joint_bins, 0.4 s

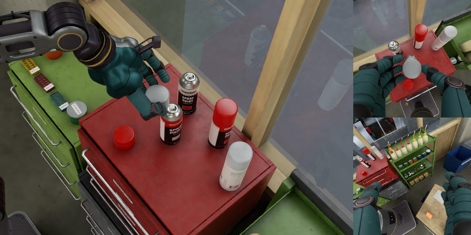R joints 0 4 3 82 30 79 32, 627 -93 370, 23 76 -60, 87 -44 -23, 202, tips 0 -119 232, 37 116 235, 0 116 235, -37 116 235. L joints 64 -36 -2 108 -8 59 88, 166 703 260, 22 47 -85, 91 -42 0, 60, tips 0 45 232, 37 -39 234, 0 -43 235, -37 -39 234. Torso joints 33. Camera 684 290 1225, -38 36 -85, 64 77 4

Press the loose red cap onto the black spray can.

128 128 128 128 128 128 128 255 128 128 128 128 128 128 128 128 128 128 128 128 127 142 126 120 128 122 127 56 128 128 128 128 128 128 128 128 128 128 128 128 128
